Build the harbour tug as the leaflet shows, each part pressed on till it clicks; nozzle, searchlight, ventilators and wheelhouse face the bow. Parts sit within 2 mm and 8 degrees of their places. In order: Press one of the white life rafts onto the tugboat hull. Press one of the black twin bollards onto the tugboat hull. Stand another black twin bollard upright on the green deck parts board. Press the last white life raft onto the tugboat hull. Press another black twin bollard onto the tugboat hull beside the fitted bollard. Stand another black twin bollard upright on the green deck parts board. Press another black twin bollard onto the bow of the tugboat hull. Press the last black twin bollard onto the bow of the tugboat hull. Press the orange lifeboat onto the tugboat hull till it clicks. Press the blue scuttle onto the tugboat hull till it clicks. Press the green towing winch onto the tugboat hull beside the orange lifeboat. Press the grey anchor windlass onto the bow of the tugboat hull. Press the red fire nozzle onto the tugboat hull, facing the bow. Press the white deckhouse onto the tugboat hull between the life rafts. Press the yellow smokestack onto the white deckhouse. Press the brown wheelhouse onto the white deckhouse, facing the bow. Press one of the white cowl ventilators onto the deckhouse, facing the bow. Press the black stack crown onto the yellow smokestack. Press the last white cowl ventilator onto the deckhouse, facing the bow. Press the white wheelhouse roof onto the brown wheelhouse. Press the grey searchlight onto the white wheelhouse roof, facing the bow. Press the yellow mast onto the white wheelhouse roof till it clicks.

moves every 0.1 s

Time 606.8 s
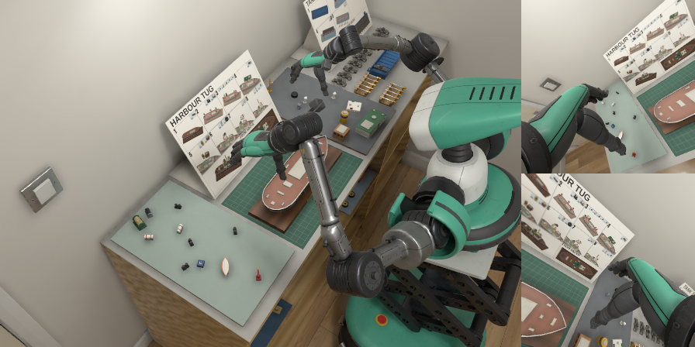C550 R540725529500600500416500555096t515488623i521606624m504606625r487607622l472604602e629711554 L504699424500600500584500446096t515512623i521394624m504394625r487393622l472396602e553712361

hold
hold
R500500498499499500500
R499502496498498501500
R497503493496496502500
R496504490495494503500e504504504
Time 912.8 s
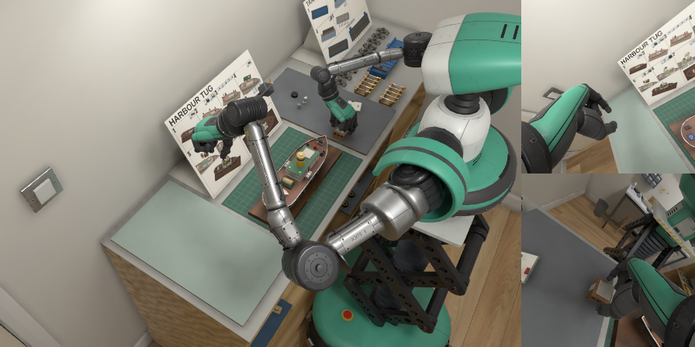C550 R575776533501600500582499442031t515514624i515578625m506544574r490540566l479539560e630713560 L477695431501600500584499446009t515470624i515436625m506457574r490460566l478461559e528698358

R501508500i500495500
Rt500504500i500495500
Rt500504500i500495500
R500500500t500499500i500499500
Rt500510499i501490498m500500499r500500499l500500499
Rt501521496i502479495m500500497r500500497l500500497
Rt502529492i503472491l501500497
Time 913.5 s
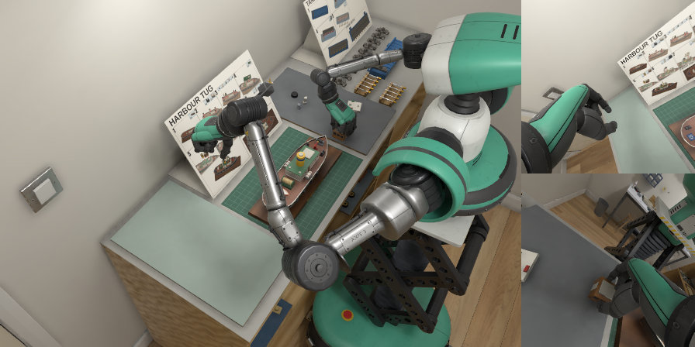C550 R575778533501600500582499442025t515518624i515573625m506544573r490540565l479539559e630714560 L477695431501600500584499446009t515470624i515436625m506457574r490460566l478461559e528698358

Rm500500497r500500497
Rt503530492i505472491m500500497r500500497l501501497
R500498500m500500497
R499491499500501500500t502529492m500500497r500500497l500500498
R499482498500505500500m500500497r500500497l500500498
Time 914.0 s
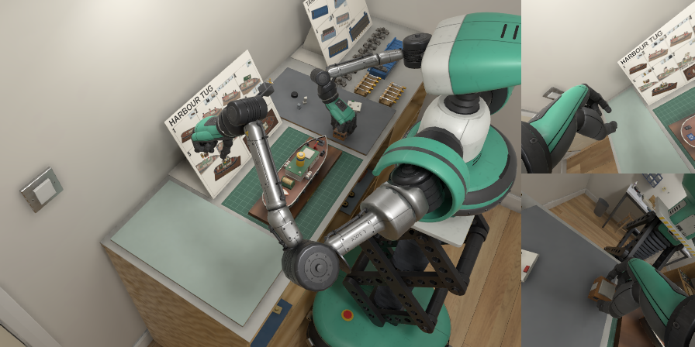C550 R575777533501600500582499442023t515520624i518572625m506544568r491540560l479540555e630713560 L477695431501600500584499446009t515470624i515436625m506457574r490460566l478461559e528698358

R497477496500515500500
R495476494500525500500t504529492m500500497r499501498l500501498
R493478491500531500500e513492505
R492480490500532500500e514492505
R490482488500532500500t506529492m500501498r500501499l500501499e514494504
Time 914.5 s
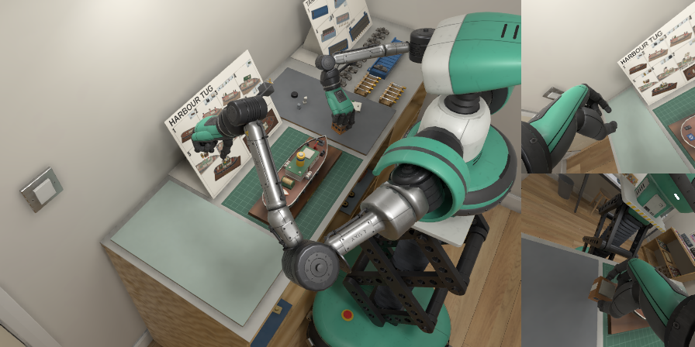C550 R572766529501600501551500414023t514520624i518572625m506544564r490541558l479540552e636710562 L477695432501600500584499446009t515470624i515436625m506457574r490460566l478461559e528698358

R489484487500532500500e515496504
R489486488500532500500e516496503
R489488487499532501500r500501499l500501499e517496503
R489489487499532501500e517495502
R489491486500533501500e517495502
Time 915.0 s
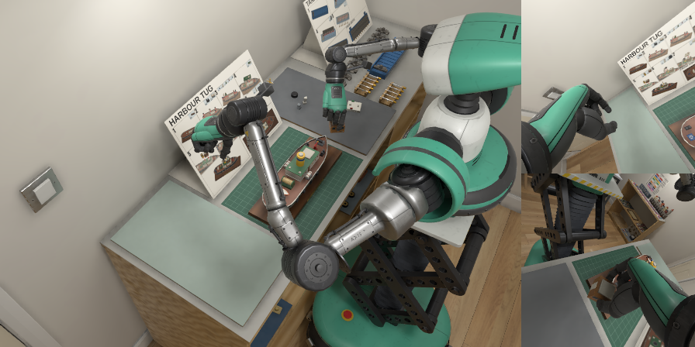C550 R566759522501600501497501400024t516520624i518572625m506545563r490542556l478542551e643708564 L477695431501600500584499446009t515470624i515436625m506457574r490460566l478461559e528698358

R488491486500533501500
R488492486500532501500
R488493486500532500500
R488493486500532500500
R488494485500532501500
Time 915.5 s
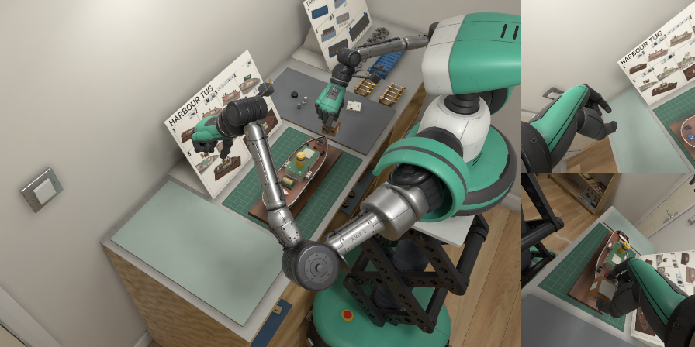C550 R560755515502600501443502418024t516520624i518572625m506545563r490542556l478542551e649706564 L477695431501600500584499446009t515470624i515436625m506457574r490460566l478461559e528698358

R488494485500532501500
R488495485500532501500
R487495485500532501500t505529492r500501500
R487496484500533501500
R487497484500533500500
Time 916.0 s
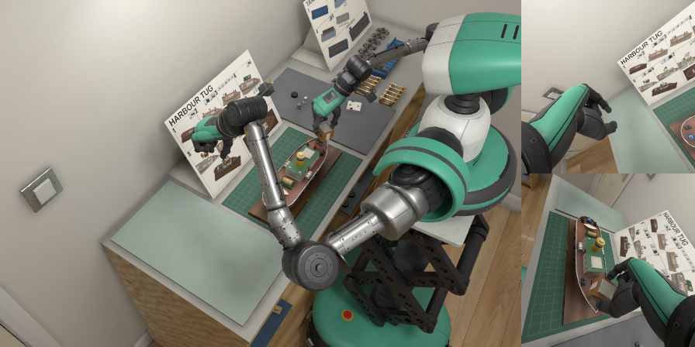C550 R554753509501600501410501456024t517519624i518572625m506545563r490543556l478542551e646707564 L477695431501600500584499446009t515470624i515436625m506457574r490460566l478461559e528698358

R487498483500532500500e470511495
R486498483500532500500
R485499483500533500500
R486500482500533500500
R485502481501532500500
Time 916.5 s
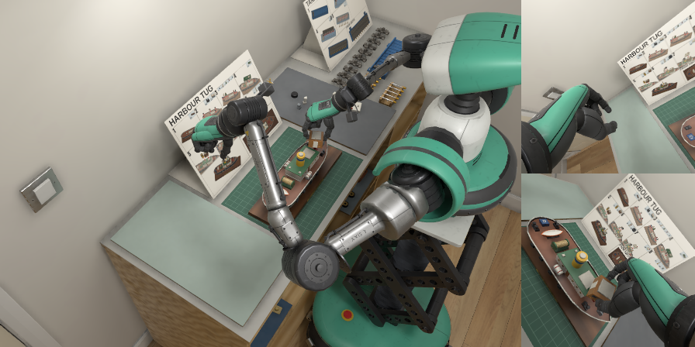C550 R546752499500600500402500518024t519520625i518572625m506545563r490543556l478542551e627715559 L477695431501600500584499446009t515470624i515436625m506457574r490460566l478461559e528698358

R485503481501531500500
R487507483501526499500
R491510487500519499500
R495508493500510500500e485504489
hold
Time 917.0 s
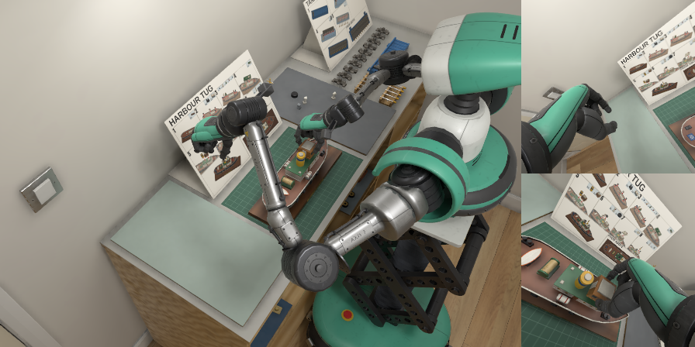C550 R540755492500600500416500554024t519520625i518572625m506545563r490543556l478542551e610721547 L477695431501600500584499446009t515470624i515436625m506457574r490460566l478461559e528698358

hold
hold
Rt501529492i501471491
hold
R501500500501500499500
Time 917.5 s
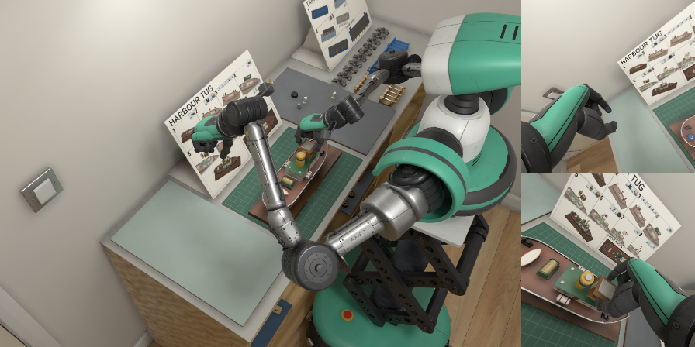C550 R541755492500600500416500555024t519519625i516572625m506545563r490543556l478542551e610721548 L477695431501600500584499446009t515470624i515436625m506457574r490460566l478461559e528698358

R501500501503499498500
R502501501504498498500
R501501501503498498500
R501501500
R500503500t500529491i504472491
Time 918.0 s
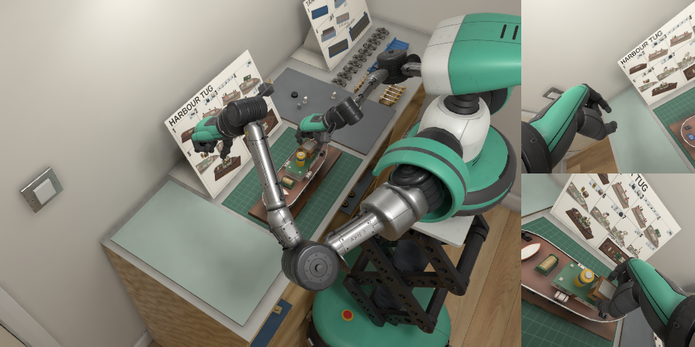C550 R541756493503600505415500553024t519519625i515572625m506545563r490543556l478542551e609720547 L477695431501600500584499446009t515470624i515436625m506457574r490460566l478461559e528698358

R501504500
R500505500
R500506500
R500508500
R501509501
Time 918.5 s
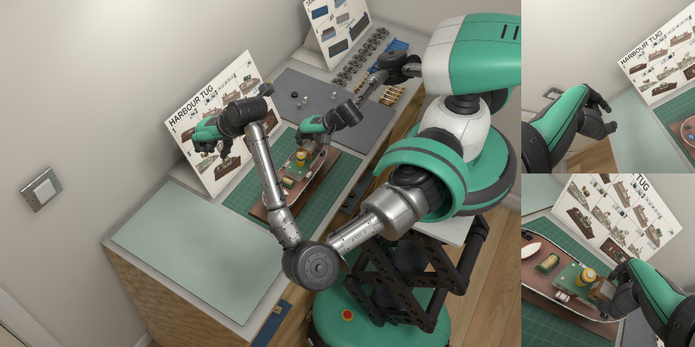C550 R541757492502600504415500552024t517519624i515572625m506545563r490543556l478542551e609721547 L477695431501600500584499446009t515470624i515436625m506457574r490460566l478461559e528698358

R501511501
R501512502t501529492
hold
hold
R502507502t500522495i503478494
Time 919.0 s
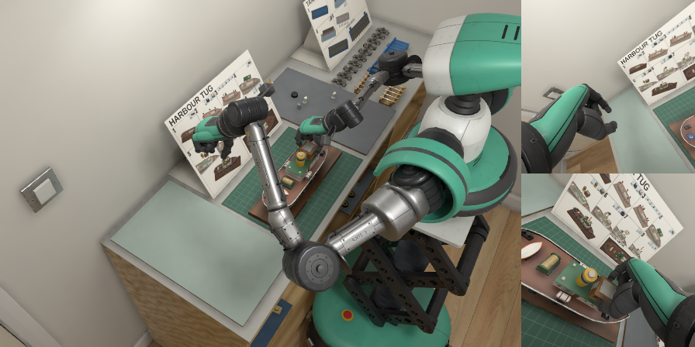C550 R541758492502600504415499552024t517519624i515572625m506545563r490543556l478542551e609721547 L477695431501600500584499446009t515470624i515436625m506457574r490460566l478461559e528698358

R502503501t500508499i501492499
R502501501t500499500i500501500
R502500501t500498500
R503499501t500498500i500501500
R502497500t500498500i500501500
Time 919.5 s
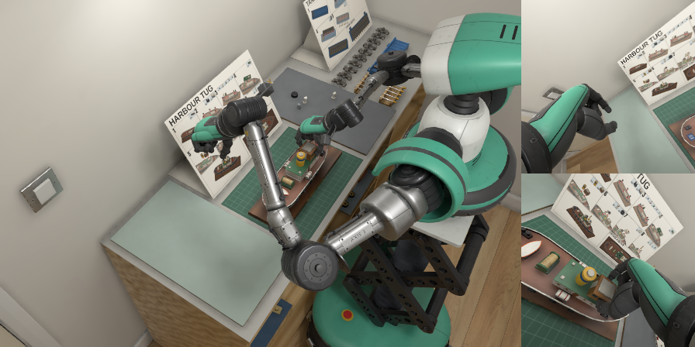C550 R542757492503600505415500553028t517517624i515576626m506545563r490543556l478542551e609721547 L477695431501600500584499446009t515470624i515436625m506457574r490460566l478461559e528698358

R501490500t499496500i500504500m500500502r500499501l500499501
R501484501i500504500m500499506r500500503
R503483508t498498500m500498507r500499504l501498505
R506486518500501500500i500501500m500499507r500499503l501499503
R512491534500504501500m500500506r500498506l501499506e526490520
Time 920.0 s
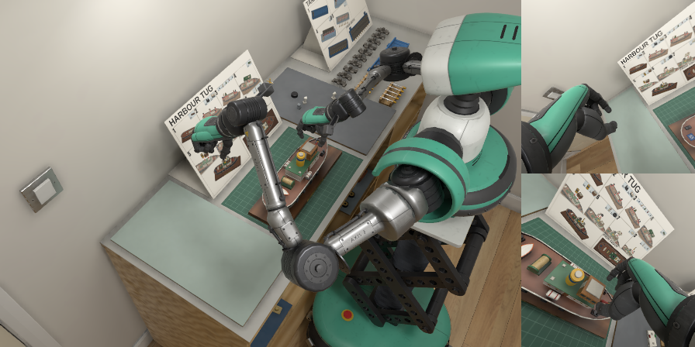C550 R543751496503600505415500553032t516514624i515580626m506543570r490542560l479540554e611719549 L477695431501600500584499446009t515470624i515436625m506457574r490460566l478461559e528698358

R517495548499507501500l500499504e540489526
R521499559499509502500t500501500r500499505l500499504e553488527
R523503563499509502500l500500502e559488524
R523505565500510502500e561485520
R524507565500511501500
